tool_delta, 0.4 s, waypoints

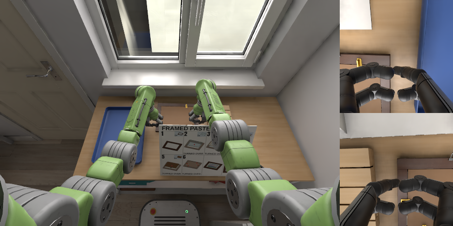R 175 796 466, 3 99 -16, -100 3 2, 0, tips 1 0 147, 18 11 108, -18 11 108, -18 -12 108. L -103 800 449, 4 100 -7, -100 4 3, 0, tips 0 1 147, 18 -11 108, -18 -11 108, -18 11 108. Base. Head 0 56. Camera 854, 0 83 55, 100 0 0

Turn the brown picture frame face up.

R524487507502512500500t500500499i500500500m500500501r500500500 L500500500501500500500t500500500i500499500m500500500r500500500 B500500500
